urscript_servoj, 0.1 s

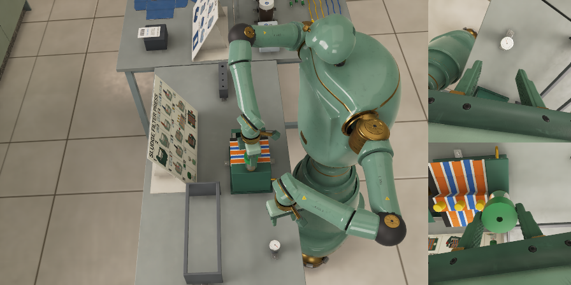R joints 126 -6 -120 95 141 -70 109, 391 67 235, 0 0 -100, 10 100 0, 51. L joints 106 77 -98 127 126 -108 -6, 369 337 237, 0 0 -100, 100 -1 0, 56. Torso joints 339. Base. Camera 668 910 1584, -10 -57 -81, -96 27 -7
servoj([2.2042, -0.1050, -2.0864, 1.6497, 2.4552, -1.2181, 1.8950]) # right
rq_move(137) # right
servoj([1.8419, 1.3401, -1.7144, 2.2164, 2.2017, -1.8870, -0.1040]) # left
rq_move(126) # left
set_torso([0.339])
set_base([0.000, 0.000, 0.0000])

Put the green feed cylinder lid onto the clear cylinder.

servoj([2.2277, -0.1216, -2.1065, 1.6407, 2.4840, -1.1941, 2.3892]) # right
rq_move(159) # right
servoj([1.8395, 1.3422, -1.7145, 2.2158, 2.1985, -1.8837, -0.1080]) # left
